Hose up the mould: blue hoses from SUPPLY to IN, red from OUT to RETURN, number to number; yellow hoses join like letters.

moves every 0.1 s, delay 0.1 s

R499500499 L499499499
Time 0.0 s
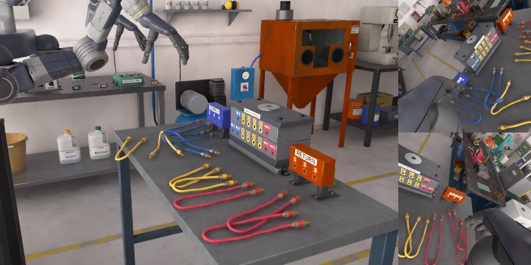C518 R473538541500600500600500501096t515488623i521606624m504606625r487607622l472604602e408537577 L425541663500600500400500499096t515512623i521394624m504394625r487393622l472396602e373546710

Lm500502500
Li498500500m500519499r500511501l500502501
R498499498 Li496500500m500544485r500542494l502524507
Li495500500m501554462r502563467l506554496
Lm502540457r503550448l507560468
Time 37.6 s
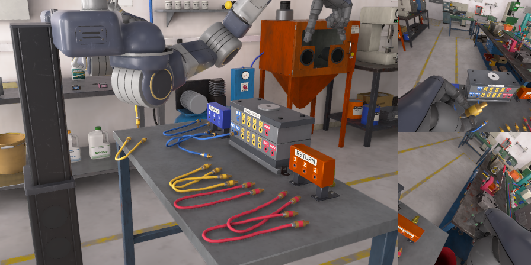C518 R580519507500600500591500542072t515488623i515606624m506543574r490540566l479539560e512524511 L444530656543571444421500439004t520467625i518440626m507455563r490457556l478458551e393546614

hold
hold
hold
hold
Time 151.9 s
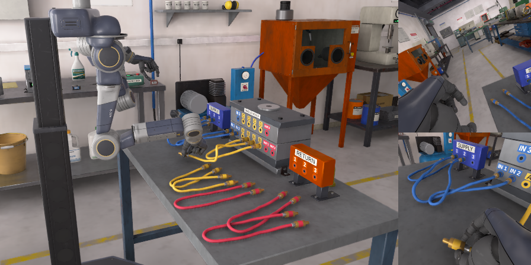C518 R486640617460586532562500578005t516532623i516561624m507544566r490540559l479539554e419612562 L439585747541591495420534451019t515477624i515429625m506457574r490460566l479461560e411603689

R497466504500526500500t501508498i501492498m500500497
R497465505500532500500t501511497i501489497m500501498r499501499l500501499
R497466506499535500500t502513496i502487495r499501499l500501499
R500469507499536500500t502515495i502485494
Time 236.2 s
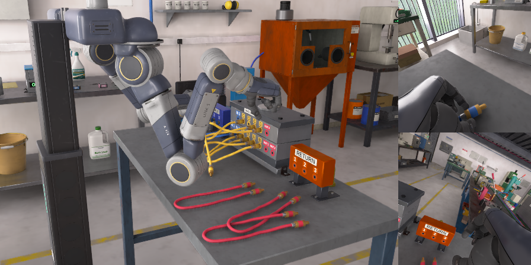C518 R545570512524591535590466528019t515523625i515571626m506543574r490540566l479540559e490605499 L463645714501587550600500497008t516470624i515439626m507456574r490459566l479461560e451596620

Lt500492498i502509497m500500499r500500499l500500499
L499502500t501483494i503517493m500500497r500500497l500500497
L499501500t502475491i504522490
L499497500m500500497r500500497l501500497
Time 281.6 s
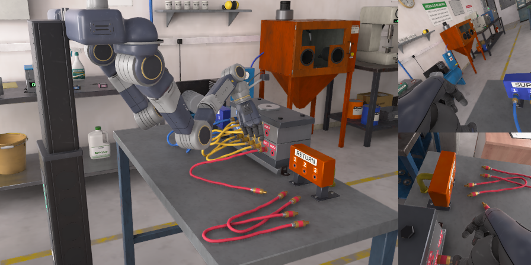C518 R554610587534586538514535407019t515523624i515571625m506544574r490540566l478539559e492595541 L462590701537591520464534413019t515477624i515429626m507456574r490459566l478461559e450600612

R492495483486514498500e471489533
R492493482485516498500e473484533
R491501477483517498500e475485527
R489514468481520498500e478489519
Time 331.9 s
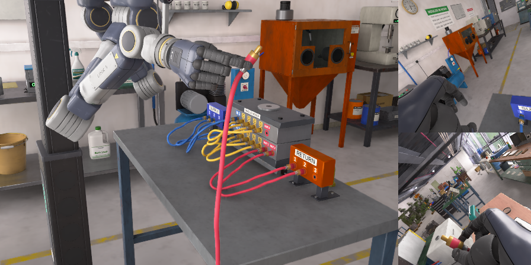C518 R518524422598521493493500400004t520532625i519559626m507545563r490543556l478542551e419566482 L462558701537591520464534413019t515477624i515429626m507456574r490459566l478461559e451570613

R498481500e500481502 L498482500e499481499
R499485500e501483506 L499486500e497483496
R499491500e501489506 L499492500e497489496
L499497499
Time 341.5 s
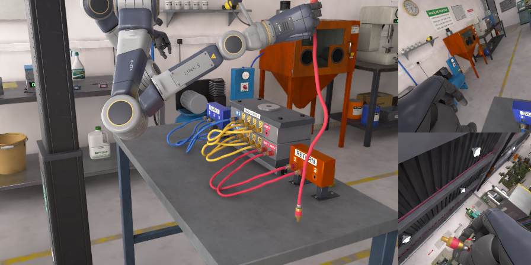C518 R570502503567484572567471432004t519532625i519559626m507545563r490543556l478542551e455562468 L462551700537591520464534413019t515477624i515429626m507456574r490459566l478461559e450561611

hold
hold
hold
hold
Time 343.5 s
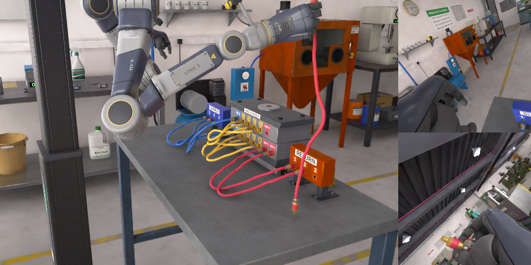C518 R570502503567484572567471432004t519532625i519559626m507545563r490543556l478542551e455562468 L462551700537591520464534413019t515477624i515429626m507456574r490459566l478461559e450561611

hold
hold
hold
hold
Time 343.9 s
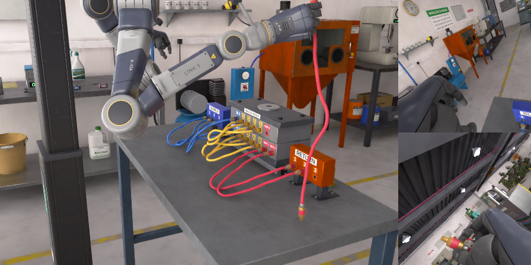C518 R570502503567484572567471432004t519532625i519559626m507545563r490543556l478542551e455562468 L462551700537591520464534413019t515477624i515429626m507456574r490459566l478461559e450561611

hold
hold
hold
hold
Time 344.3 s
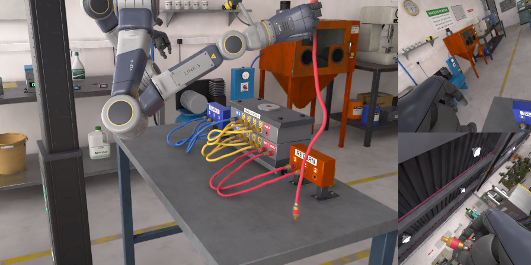C518 R570502503567484572567471432004t519532625i519559626m507545563r490543556l478542551e455562468 L462551700537591520464534413019t515477624i515429626m507456574r490459566l478461559e450561611

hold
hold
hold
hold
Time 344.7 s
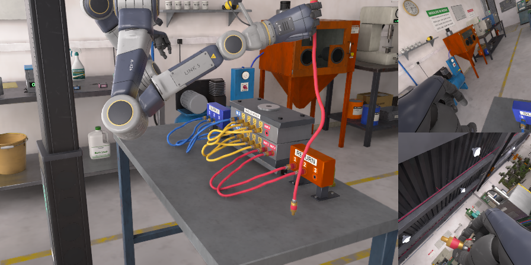C518 R570502503567484572567471432004t519532625i519559626m507545563r490543556l478542551e455562468 L462551700537591520464534413019t515477624i515429626m507456574r490459566l478461559e450561611

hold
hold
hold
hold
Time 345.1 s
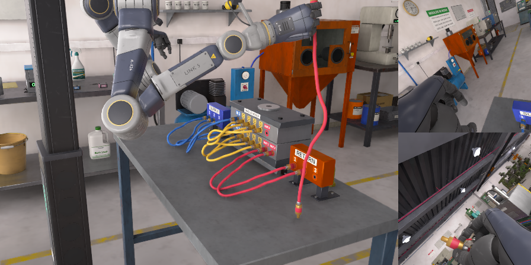C518 R570502503567484572567471432004t519532625i519559626m507545563r490543556l478542551e455562468 L462551700537591520464534413019t515477624i515429626m507456574r490459566l478461559e450561611

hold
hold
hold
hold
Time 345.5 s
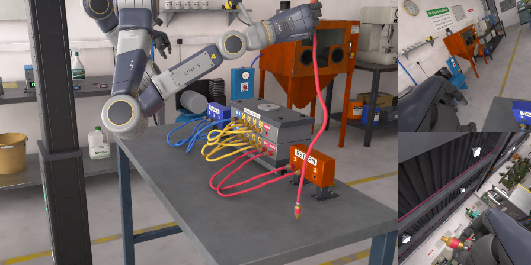C518 R570502503567484572567471432004t519532625i519559626m507545563r490543556l478542551e455562468 L462551700537591520464534413019t515477624i515429626m507456574r490459566l478461559e450561611

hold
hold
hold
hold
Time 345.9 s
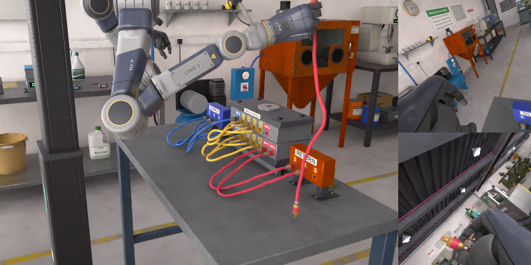C518 R570502503567484572567471432004t519532625i519559626m507545563r490543556l478542551e455562468 L462551700537591520464534413019t515477624i515429626m507456574r490459566l478461559e450561611

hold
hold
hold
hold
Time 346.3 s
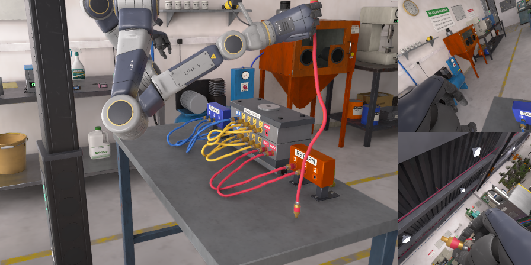C518 R570502503567484572567471432004t519532625i519559626m507545563r490543556l478542551e455562468 L462551700537591520464534413019t515477624i515429626m507456574r490459566l478461559e450561611

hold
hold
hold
R496504504499501501500
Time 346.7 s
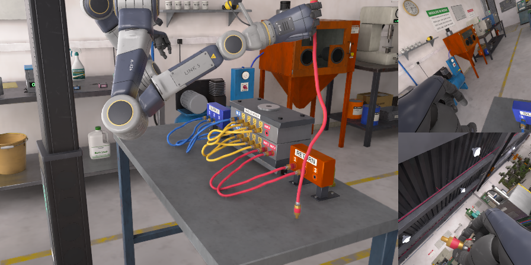C518 R570502503567484572567471432004t519532625i519559626m507545563r490543556l478542551e455562468 L462551700537591520464534413019t515477624i515429626m507456574r490459566l478461559e450561611

R493511510499501503500
R488521518498502505500
R484527524496503507500e479513533
R483528526496503508500e478510531
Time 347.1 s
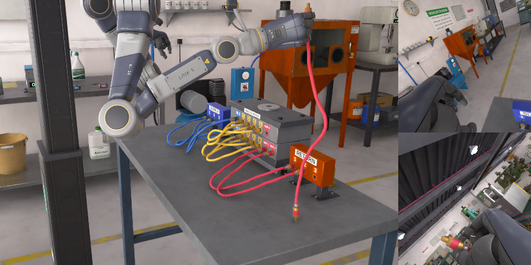C518 R567510509570489571567473430004t519532625i519559626m507545563r490543556l478542551e451566475 L462551700537591520464534413019t515477624i515429626m507456574r490459566l478461559e450561611

R484527525496502508500e479504522
R485527525497502508500e479499513
R485529525497502508500e479496506
R484531526496502508500e481495501
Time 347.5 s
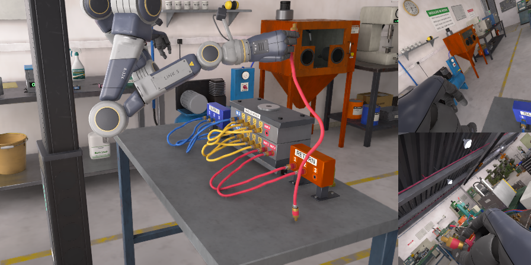C518 R560522520574501568566478429004t519532625i519559626m507545563r490543556l478542551e442568486 L462551701537591520464534413019t515477624i515429626m507456574r490459566l478461559e450561611

R483533529496502509500e484496501
R483534531495503510500e489497502
R486534532495504511500e499500501
R489535533495504512500
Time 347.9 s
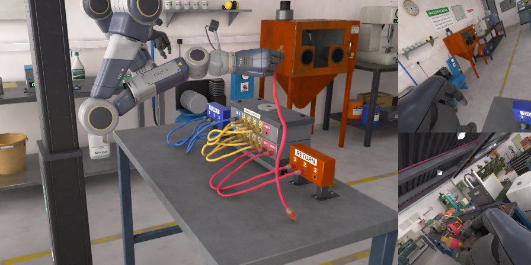C518 R554537533576516563565482426004t519532625i519559626m507545563r490543556l478542551e434566488 L462551701537591520464534413019t515477624i515429626m507456574r490459566l478461559e450561611

R492535533495505513500
R495534533494506514500
R496534533494506515500
R496535533495506515500
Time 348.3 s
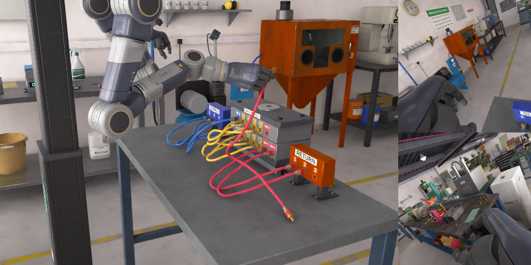C518 R551554547576536554561489422004t519532625i519559626m507545563r490543556l478542551e441569491 L462551701537591520464534413019t515477624i515429626m507456574r490459566l478461559e450561611

R496535533496506515500
R496534532496506515500
R496534531496505515500
R496535532496505516500
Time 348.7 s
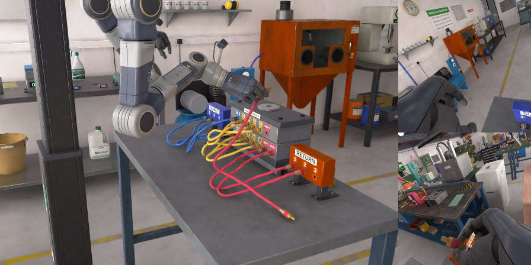C518 R550570562570556544555497417004t519532625i519559626m507545563r490543556l478542551e455573502 L462551701537591520464534413019t515477624i515429626m507456574r490459566l478461559e450561611

R497535532496505516500
R497534532497504515500
R497534531498504515500e519494534
R497535531498504516500
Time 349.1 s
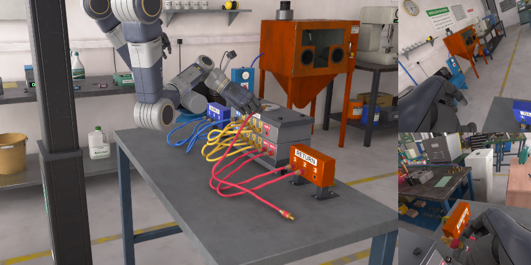C518 R548587577558573536549505413004t519532625i519559626m507545563r490543556l478542551e467572516 L462551701537591520464534413019t515477624i515429626m507456574r490459566l478461559e450561611

R497534531498503516500 L499499499
R499532528498503514500
R502530522499502511500
R505526516500501507500
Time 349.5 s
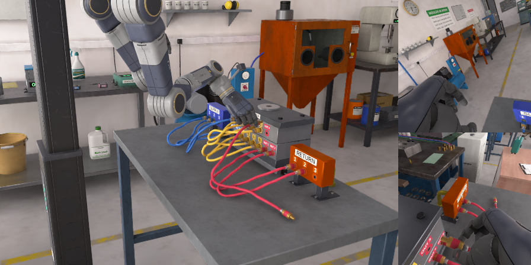C518 R547603590542585530542512410004t519532625i519559626m507545563r490543556l478542551e474568531 L462551701537591520464534413019t515477624i515429626m507456574r490459566l478461559e450561611

R508521509
R509516504501500501500
R507511501
R504506501t503525490i501478490
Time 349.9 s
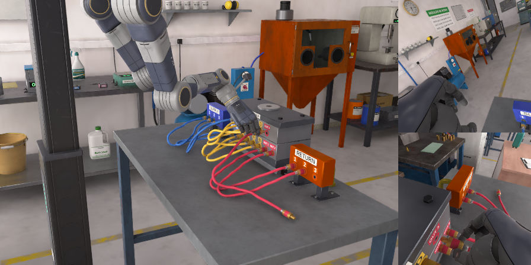C518 R551612594538587530540514410004t519532625i519559626m507545563r490543556l478542551e478564537 L462551701537591520464534413019t515477624i515429626m507456574r490459566l478461559e450561611

Rt502518494i499484494
Rt500513496i500490497
R500499498
hold
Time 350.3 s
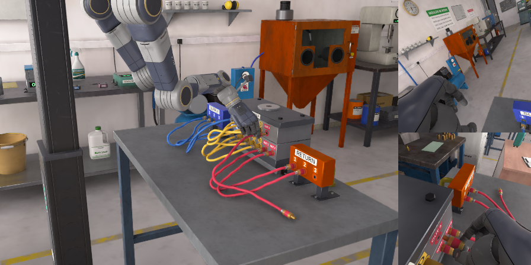C518 R551613595538587531541514410005t518532624i515560626m507545563r490543556l478542551e479564538 L462551701537591520464534413019t515477624i515429626m507456574r490459566l478461559e450561611

Ri502488496
hold
hold
R500499498
hold
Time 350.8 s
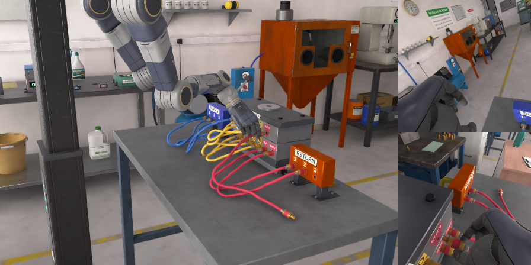C518 R551613595538587531541514410005t517533624i515560626m507545563r490543556l478542551e479564538 L462551701537591520464534413019t515477624i515429626m507456574r490459566l478461559e450561611

hold
R500500500
R501500502
R501500503t500512496
R502499502
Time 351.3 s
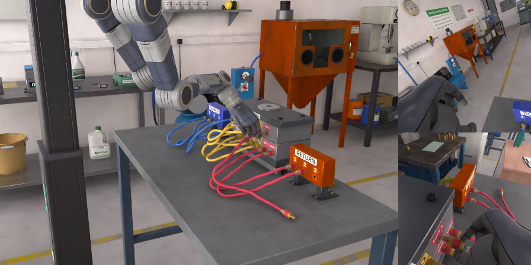C518 R552613595538587531541514410005t517533624i515560626m507545563r490543556l478542551e479563538 L462551701537591520464534413019t515477624i515429626m507456574r490459566l478461559e450561611

R504499502
R505499501
R503499500
R502498500500500500500t504515496i503485495
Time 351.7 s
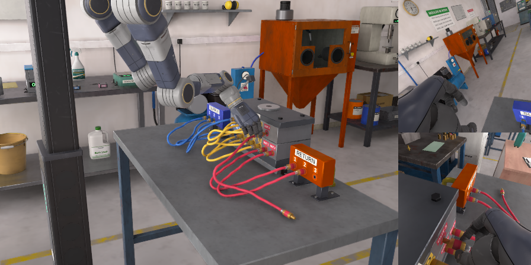C518 R553614596538587530540514410005t514533624i515560626m507545563r490543556l478542551e481562540 L462551701537591520464534413019t515477624i515429626m507456574r490459566l478461559e450561611

Rt504517495i503482494
Rt504519493i503480492
Rt505521492i504478491
Rt506523491i505476490
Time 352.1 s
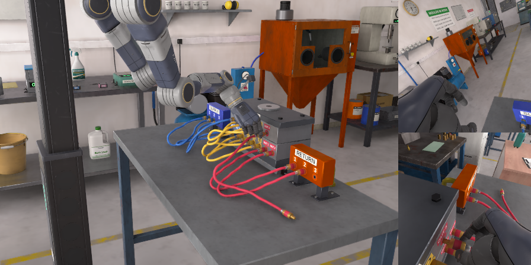C518 R554613596538588530540513409004t514533624i515560626m507545563r490543556l478542551e481562540 L462551701537591520464534413019t515477624i515429626m507456574r490459566l478461559e450561611

R501499500t506524491i504474489
R500499500i503474489
R498499498i505475490
R496499498
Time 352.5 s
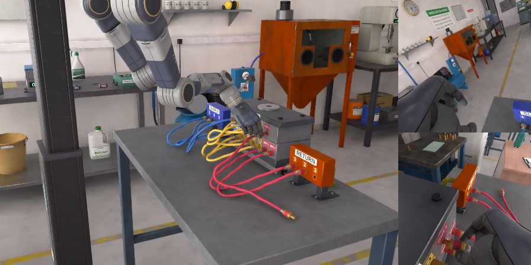C518 R553613596538588530540514410004t514533624i516560626m507545563r490543556l478542551e481562540 L462551701537591520464534413019t515477624i515429626m507456574r490459566l478461559e450561611

R496499497t505521492i504478491
R497499497t504514495i503486495
Rt503512496i502488496
hold
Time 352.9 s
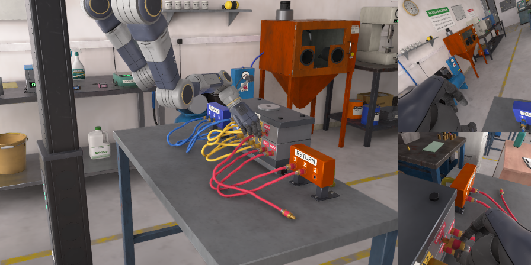C518 R552613596538587530541514410005t516532624i516560626m507545563r490543556l478542551e480563539 L462551701537591520464534413019t515477624i515429626m507456574r490459566l478461559e450561611

hold
hold
R500499498
R501499498
R504499499
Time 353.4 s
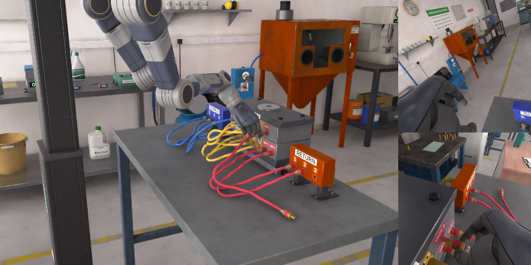C518 R552613596538587530541514410005t517532624i516560626m507545563r490543556l478542551e480563539 L462551701537591520464534413019t515477624i515429626m507456574r490459566l478461559e450561611

R506499501
hold
hold
Rt502514496i502485495
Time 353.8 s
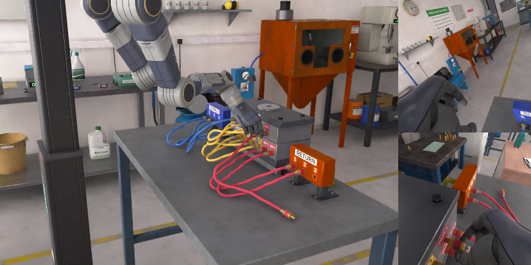C518 R554613596538588530540513410005t516533624i516560626m507545563r490543556l478542551e481562540 L462551701537591520464534413019t515477624i515429626m507456574r490459566l478461559e450561611

Rt503517495i503483494
Rt503515496i503485495
R502498501500502500500t503519494i503481493
R503497504500505501500t504523491i504477490
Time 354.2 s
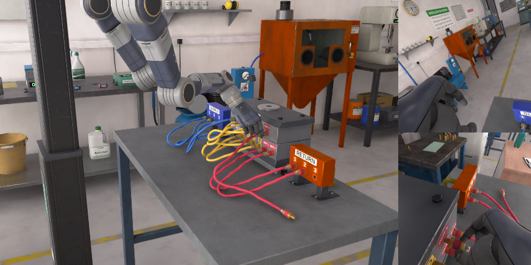C518 R554613596538587530540514410005t516533624i516560626m507545563r490543556l478542551e481562540 L462551701537591520464534413019t515477624i515429626m507456574r490459566l478461559e450561611

R504497505500506501500t505526489i505473488
R505497505500505500500t506529487i506470486
R506498505500505500500t506532485i507467483
R506497506501505500500t507534483i508464481
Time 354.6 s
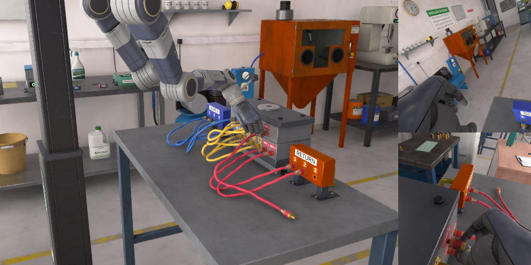C518 R555613597539588526533513407003t515534624i515560626m507545563r490543556l478542551e483558545 L462551701537591520464534413019t515477624i515429626m507456574r490459566l478461559e450561611

R507497507501505500500
R508497508501505500500
R508495507
R508495506501500499500t506532484i508462479
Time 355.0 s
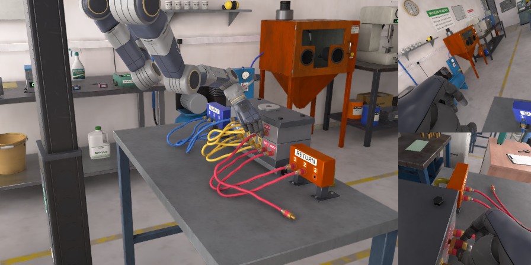C518 R556613598540589522525513404002t513536623i515561626m507545563r490543556l478542551e486553550 L461551700537591520464534413019t515477624i515429626m507456574r490459566l478461559e450561611

R509496505501500499500
R509498505
R507499506502500498500
R504500507
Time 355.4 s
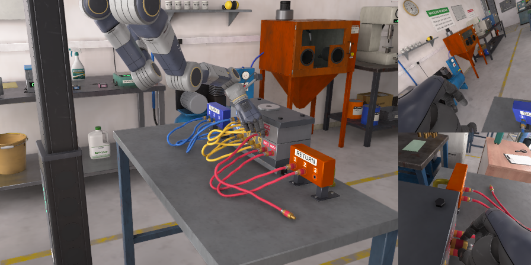C518 R557613599540589521523513404002t511537623i515562626m507545563r490543556l478542551e487551552 L462551701537591520464534413019t515477624i515429626m507456574r490459566l478461559e450561611

R503498509501500499500
R503497509
R504497507t508529486
R505498505
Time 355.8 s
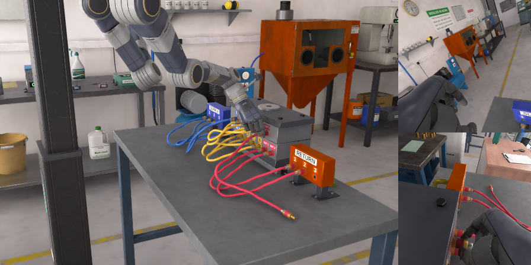C518 R557613599540589520521513403001t511539622i515564627m507545563r490543556l478542551e488549553 L462551700537591520464534413019t515477624i515429626m507456574r490459566l478461559e450561611

hold
hold
hold
hold
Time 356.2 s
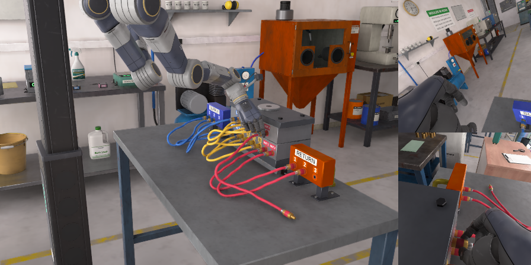C518 R557613599540589520521513403001t511539622i515564627m507545563r490543556l478542551e488550553 L462551700537591520464534413019t515477624i515429626m507456574r490459566l478461559e450561611

R502498503501496499500
R500498500501493499500
R499498498501492499500
R497498496501493499500
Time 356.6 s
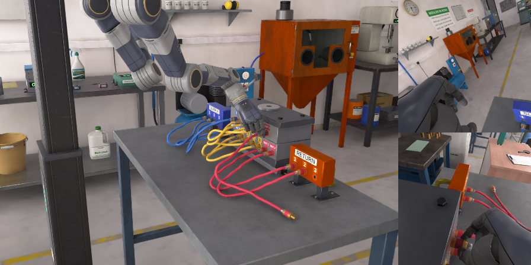C518 R557613599539589523527513405001t512538623i515563626m507545563r490543556l478542551e487553551 L462551701537591520464534413019t515477624i515429626m507456574r490459566l478461559e450561611

R497498497
R497499498501498500500
hold
hold
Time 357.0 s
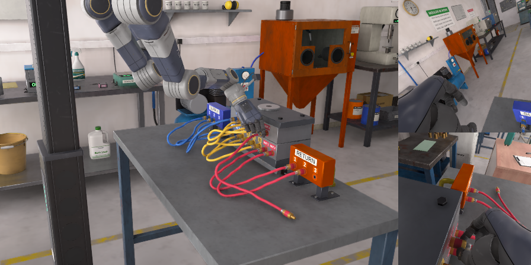C518 R557613598538589526532514406002t514537623i515562626m507545563r490543556l478542551e484557546 L462551701537591520464534413019t515477624i515429626m507456574r490459566l478461559e450561612

Rt502524490i505469487
Rt501508497i502489497
Rt500499500i499501500
Rt500498500i499502500
Rt500498500i499503500
Rt500497499i500503499
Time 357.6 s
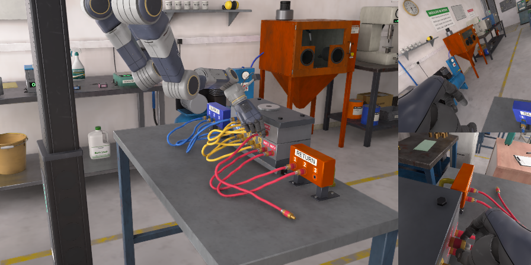C518 R556613598538589526532514406005t514534623i515565627m507545563r490543556l478542551e484557546 L462551701537591520464534413019t515477624i515429626m507456574r490459566l478461559e450561611

Rt500490500i500508498m500499505r500498504l500498504
Ri500506499m500499504r500499503l500499503
Rt501493501i500503500m500500506r500498506l501498505
Rm500500506r500499504l500500503
